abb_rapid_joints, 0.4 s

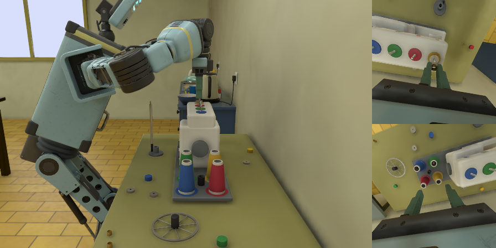R joints 130 75 -80 114 -77 110 -122, 404 -403 344, 0 0 -100, 29 96 0, 56. L joints 128 -8 -88 64 -79 96 -124, 499 -103 310, 0 0 -100, 28 96 0, 13. Torso joints 416. Base. Camera 106 -1376 517, 24 93 -27, 97 -25 0
T_ROB_R: MoveAbsJ [129.9,75.4,-80.0,113.6,-76.9,110.1,-122.2], vmax, fine, tool0;
T_ROB_R: g_MoveTo 55.5;
T_ROB_L: MoveAbsJ [128.3,-7.5,-87.5,64.1,-79.1,96.4,-123.8], vmax, fine, tool0;
T_ROB_L: g_MoveTo 12.9;
Set_torso [415.5];
Set_base [0.0,0.0,0.0];

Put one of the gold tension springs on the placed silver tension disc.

T_ROB_L: MoveAbsJ [127.5,-7.2,-87.9,64.7,-79.5,95.5,-123.6], vmax, fine, tool0;
T_ROB_L: g_MoveTo 0.3;
